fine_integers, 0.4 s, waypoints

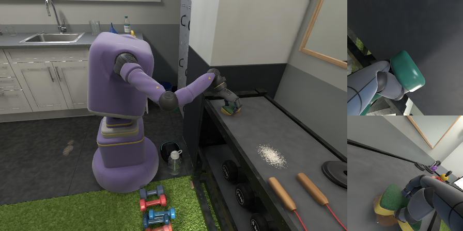R 644 -450 865, 19 -7 -98, 51 -85 15, 30, tips 18 16 106, 26 61 107, 7 61 107. L 476 23 701, 54 -30 78, -69 37 62, 0, tips 17 -40 103, 26 -43 105, 7 -43 105. Camera 177 -1210 1380, 16 81 -56, 98 -18 2
64390,-45036,86517,29017,8251,2445,2991,1840,1551,10643,2632,6101,10668,718,6102,10668,47576,2308,70060,6062,3553,10291,0,1675,-4012,10298,2632,-4282,10463,718,-4285,10465

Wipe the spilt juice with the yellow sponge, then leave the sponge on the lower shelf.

68406,-48224,86126,28918,8263,2295,1806,1732,2596,10445,2632,5700,10589,718,5740,10514,47746,2101,70591,6079,3806,10206,0,2077,-6490,8812,2632,-2578,9362,718,-3479,10063
